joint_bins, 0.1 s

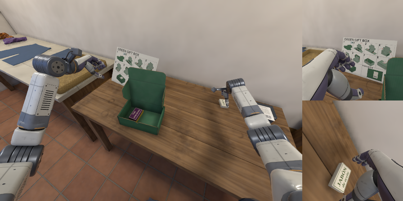R joints 45 40 -19 50 19 -58 5, 659 -610 63, -11 -32 -94, 95 -32 0, 96, tips 15 -12 123, 21 103 125, 4 106 125, -13 107 122, -28 104 102. L joints 49 29 -19 95 48 -69 35, 692 174 325, 26 -54 -80, -96 -4 -29, 58, tips 15 -10 124, 21 -83 126, 4 -83 125, -13 -83 122, -28 -86 109. Torso joints 706. Base. Head -7 45. Camera 132 -10 640, 70 -9 -70, -12 -99 0

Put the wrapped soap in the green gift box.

128 128 128 128 128 128 128 255 128 128 128 128 128 128 128 128 128 128 128 128 128 128 128 128 128 128 128 128 128 128 155 128 128 128 128 128 128 128 128 128 128 128 128 128 128 128 128 128 128 128 128 128
